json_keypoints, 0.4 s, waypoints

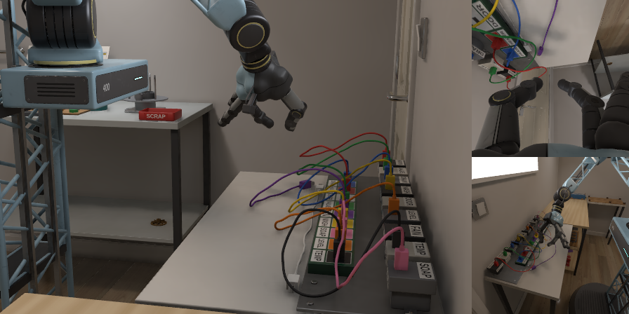R 530 55 171, 18 61 -77, -95 31 3, 28, tips 0 -27 176, 30 125 157, 0 25 178, -30 125 157. Base. Camera 673 -1274 394, -17 96 -22, 98 18 0
{"arm": {"points": [508.0, -19.1, 263.3, 552.5, 47.1, 170.5, 506.6, 62.2, 171.9], "thumb": [0.0, -26.9, 175.9], "index": [30.3, 124.8, 157.0], "middle": [0.0, 24.7, 178.2], "ring": [-30.3, 124.7, 156.7]}, "base": [0.0, 0.0, 0.000]}

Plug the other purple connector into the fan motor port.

{"arm": {"points": [479.9, 26.4, 163.1, 529.6, 91.7, 72.3, 484.8, 110.6, 74.4], "thumb": [0.0, -27.7, 175.6], "middle": [0.0, 25.2, 177.9]}, "base": [-0.1, 0.0, 0.000]}
